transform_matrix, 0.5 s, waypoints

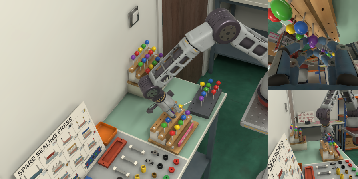R 639 316 151, -27 -45 -85, 83 -55 3, 23, tips 19 -19 147, 18 20 147, -18 6 146, -18 -8 146. Base. Camera 158 1352 1350, 41 -61 -68, -86 -51 -7
matrix: 0.486 0.832 -0.267 0.639 0.704 -0.554 -0.445 0.316 -0.518 0.028 -0.855 0.151; gripper: 0.023; thumb: 0.019 -0.019 0.147; index: 0.018 0.020 0.147; middle: -0.018 0.006 0.146; ring: -0.018 -0.008 0.146
base: 0.000 0.000 0.000

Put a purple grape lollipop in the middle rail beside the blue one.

matrix: 0.501 0.832 -0.238 0.636 0.685 -0.550 -0.479 0.319 -0.529 0.077 -0.845 0.147; gripper: 0.036; thumb: 0.019 -0.027 0.146; index: 0.018 0.027 0.146; middle: -0.018 0.018 0.147; ring: -0.018 -0.019 0.147
